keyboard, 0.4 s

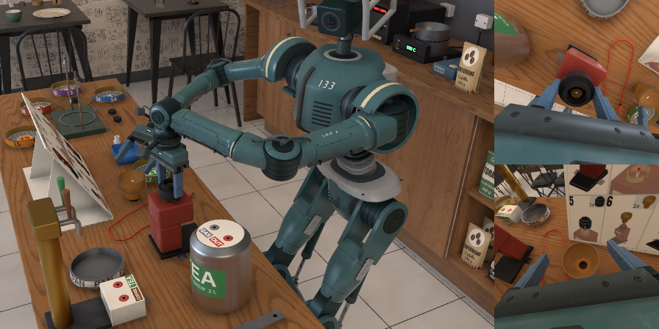R -328 814 1461, -49 57 -66, -80 1 60, 110. L -187 754 1231, 0 100 -1, -66 1 75, 60. Base. Camera 934, 1 49 87, 100 -1 0

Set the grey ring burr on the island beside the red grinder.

L> r2 s1 q47 x11
